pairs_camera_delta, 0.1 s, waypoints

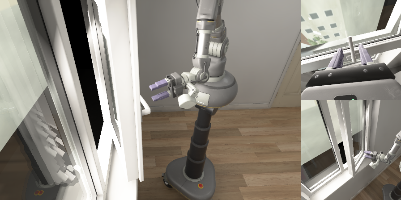R 16 -30 848, -91 36 -20, 17 76 63, 49. Camera 1933, -1 -81 -59

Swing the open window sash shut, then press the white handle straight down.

position x=-23 y=+9 z=-3 rotation rx=-0.1 ry=+0.2 rz=-0.1
